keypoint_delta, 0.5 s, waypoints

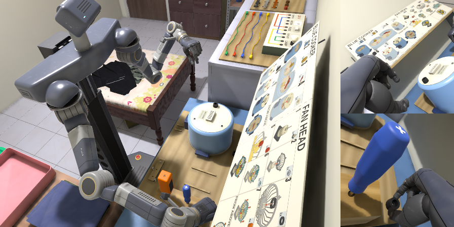R 42 914 354, 13 99 7, 79 -15 59, 8, tips 15 30 124, 16 63 125, 7 44 63, -10 41 57, -22 41 52. L 54 690 1038, 30 79 -54, -38 62 69, 22, tips 15 -21 124, 15 -73 126, 7 -44 74, -10 -40 66, -21 -40 59. Base. Camera 1003, -7 71 70, 99 10 0

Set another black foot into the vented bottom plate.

R493401558559490499543486490t501511497i502489497m500501499r500502499l500500500 L500500500498503503501497497t501500500i500500500m500500500r500500500l500500500 B500500500
